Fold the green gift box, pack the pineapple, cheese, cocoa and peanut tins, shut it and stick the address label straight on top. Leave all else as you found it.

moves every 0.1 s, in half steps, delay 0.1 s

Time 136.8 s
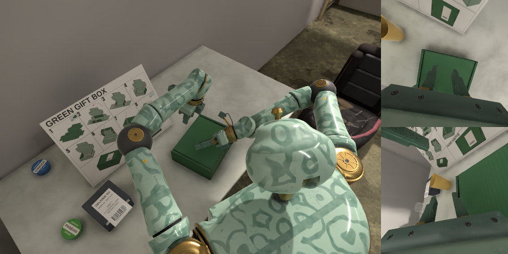C552 R503692378409538485518570569036e617643405 L495677401483598511552500586034e462622336

R421508423471508489500
R420510419471508491500
R422512420471508493500
R424514420471508495500
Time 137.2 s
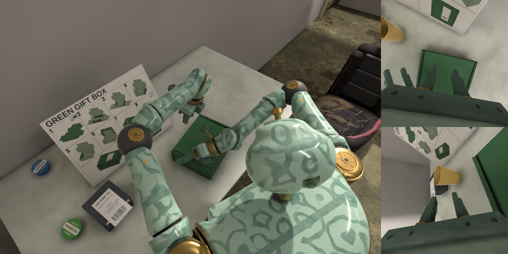C552 R483695359412543481530583547036e593644406 L495677401482598511552500586034e462621336

R426516420473508497500
R426518418476508499500
R426520418476508499500 L500500498
R428522418476508501500e423566447
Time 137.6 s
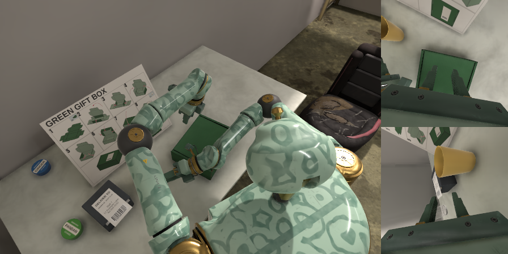C552 R467699342412541478534589529036e572655400 L495677401482598511552500585034e462621336

R428522420476508503500
R428524418478508505500
R437520429483508506500
R465512460489506505500
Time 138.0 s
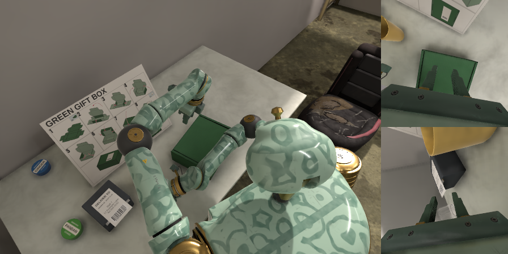C552 R452705324410536476534593512036e556669386 L495677401482598511552500585034e462621336

hold
hold
R502498502500500500500
hold
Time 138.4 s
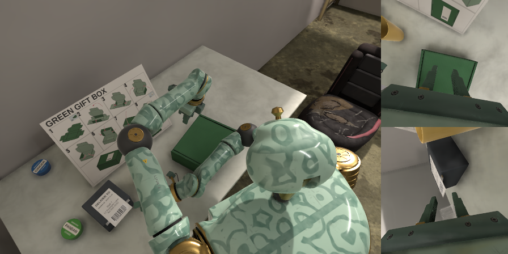C552 R449705321409534477533594509036e553676381 L495677401482598511552500585034e462621336

hold
hold
R500500502
hold
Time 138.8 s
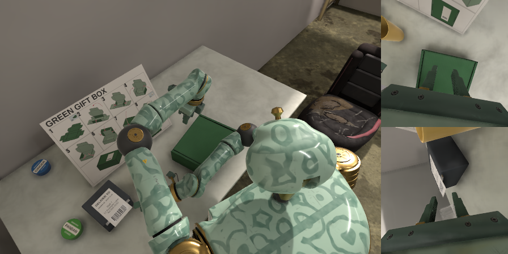C552 R449705321409534477533594509036e553675381 L495677401482598511552500585034e462621336

hold
R485502496
R471504493500498500500
R465506490
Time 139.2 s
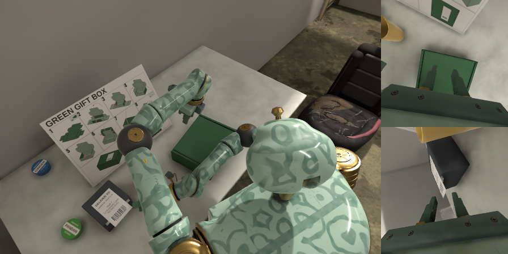C552 R448706321409534477533594509036e552675380 L495677401482598511552500585034e462621336

R465506490
R467506490
R471506491
R481504494
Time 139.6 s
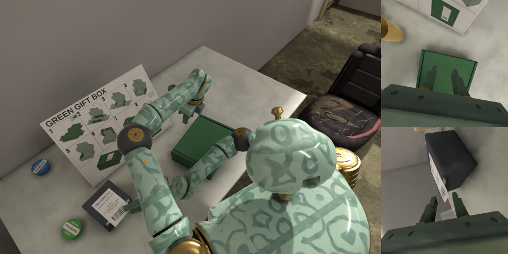C552 R440707319409534476533594509036e547675375 L495677401482598511552500585034e462621336

hold
hold
R502500500500500500464
hold
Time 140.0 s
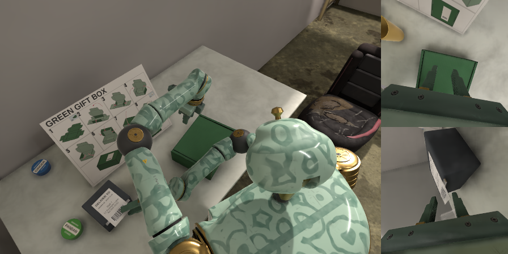C552 R438708318409534476533594509031e545675373 L495677401482598511552500585034e462621336

hold
hold
hold
hold
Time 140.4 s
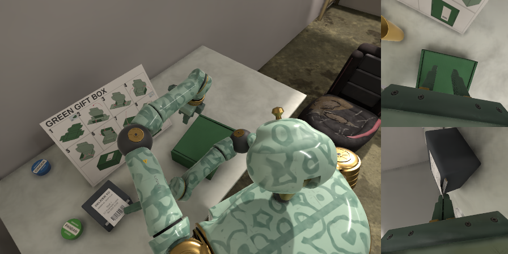C552 R438707318409533475532594509001e546675373 L495677401482598511552500585034e462621336

R498480500
R498454500
R498432500
R502424498
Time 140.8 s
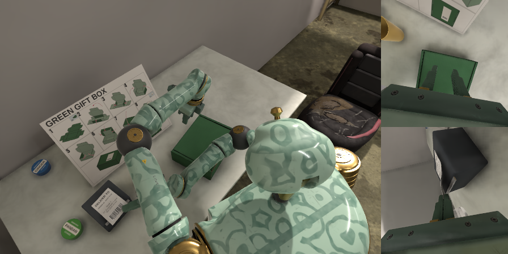C552 R437701318409534476533594509000e545671374 L495677401483598511552500586034e462622336

R502432500
R506450503
R532462531502500502500e527466539
R561472559504498504500e558476566
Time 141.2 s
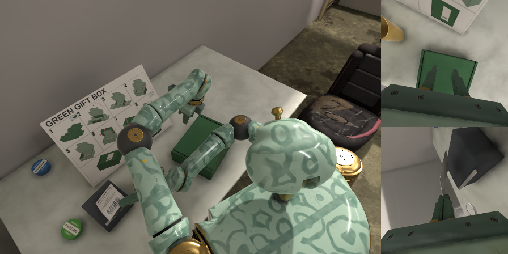C552 R439688319409534476533594509000e543660378 L495677400483598511552500585034e462621336

R579480573505498505500e579486573
R581486575505498505500
R579490571504496504500
R581492571502496504500
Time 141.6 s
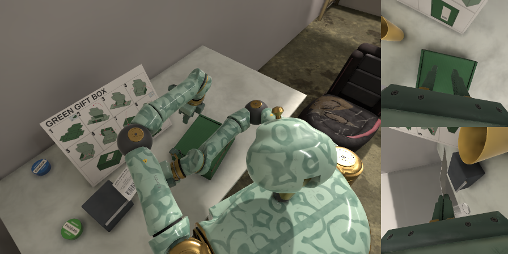C552 R455684335408532476530595513000e559656392 L495677401482598511552500585034e462621336

R583496573
R583500573502498502500
R581504571
R583506571500496502500
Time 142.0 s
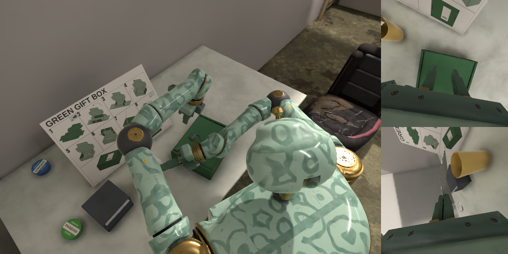C552 R471683349408531475528595515000e580654403 L495677401483598511552500585034e462621336

R583508571
R583512571
R585514571500498498500
R583516569498496498500
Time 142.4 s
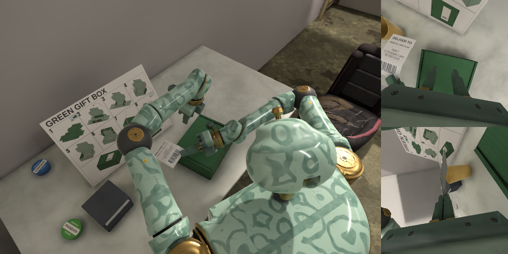C552 R491685366408530474527595515000e604651406 L495677401483598511552500585034e462621336

R583516571
R583518573498498498500
R581518571496498496500
R581518571496496496500
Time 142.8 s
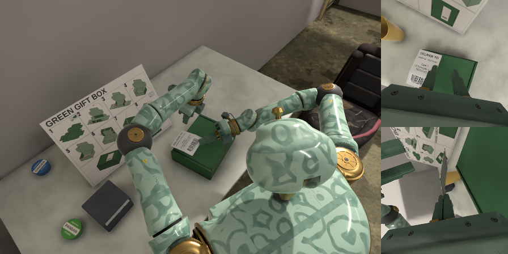C552 R508688382409531472528595514000e624646403 L495677401483598511552500585034e462621336

R581518571496496496500
R576516566496498496500
R549510541
R518506514
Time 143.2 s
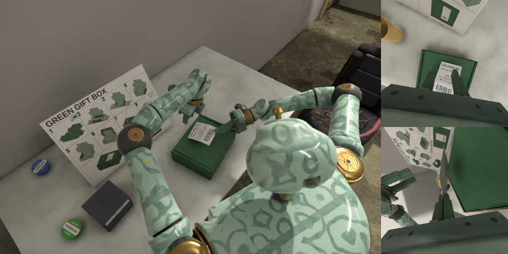C552 R524691397410531470530595511000e636642398 L495677401482598511552500585034e462621336

hold
hold
hold
hold
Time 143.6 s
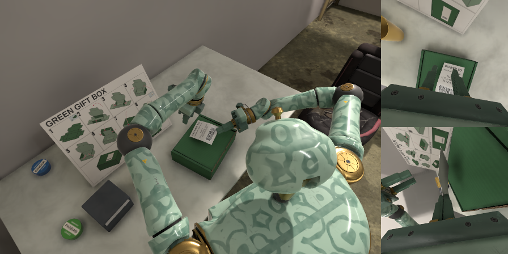C552 R525692397410532469530595511000e637642398 L495677401483598511552500585034e462621336

R504514500500496500500 L514532498
R506530499500494500500 L526566497
R506536499500496500500 L532578498
R508534497500496500500 L530576502500498500500
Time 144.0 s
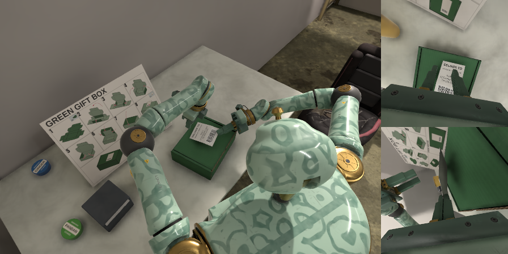C552 R526696397411532467530595512000e637643398 L499686400482598511552500585034e463625337

R509534495 L530574513
R509532493 L527566525
R506520497 L518540520
hold
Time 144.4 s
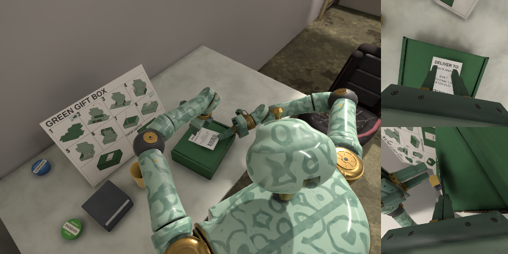C552 R528702396412532465529595512000e636648398 L504700403482598510551500586034e468636342

hold
R500498496
hold
hold
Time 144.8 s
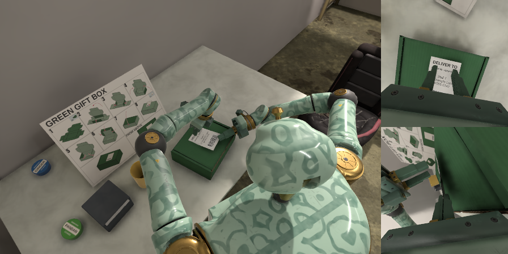C552 R528703396412532465529595512000e636648398 L505701404483598511551500586034e469637342

R500500498500502500500 L500514500
R497500494500506500500 L500530498
L500534498
L500532500
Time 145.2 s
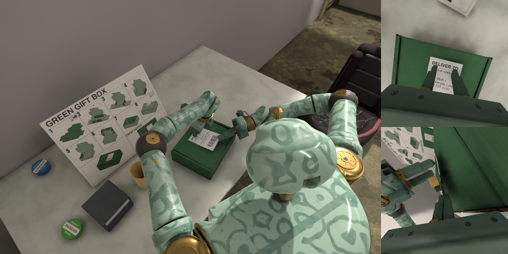C552 R527703396411532468530595511000e637649398 L505706404482598511551500586034e469639343

L500530500
L500526498
L500514498
L500510498
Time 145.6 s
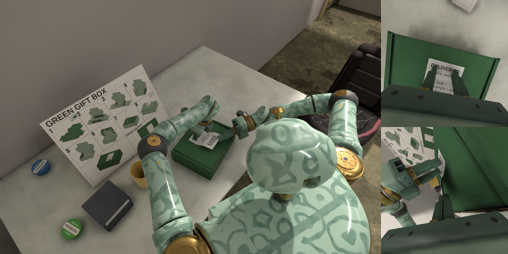C552 R527703396411532468530595511000e637649398 L505711404483598511551500586034e470642343

hold
hold
R500494498500500500513
R500488498
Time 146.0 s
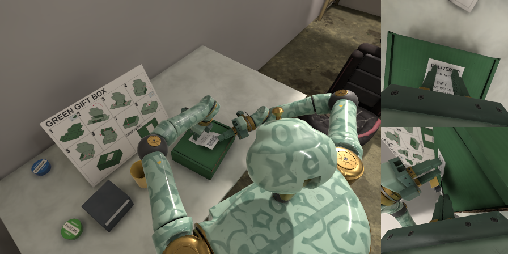C552 R528703396411532468530595511000e637649398 L505711404482598511551500586034e470642343

hold
R504496502 L500510500500500500500
R513498505
R523496509
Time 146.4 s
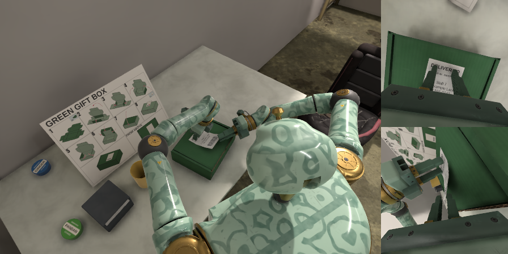C552 R528702396411532468530595511013e638648398 L505711404482598511551500586034e470642343

R527496511
R532494512 L500506498
R551486520 L504490496
R570480528 L511472491
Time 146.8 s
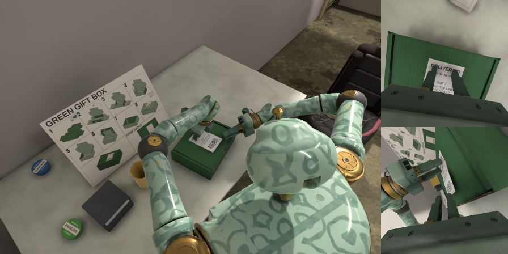C552 R534701398411532468530595511013e642647395 L505711404482598511551500586034e470642343

R561484539 L538472477
R540494548 L560488463
R527500555 L543508475
R522500552 L515522492
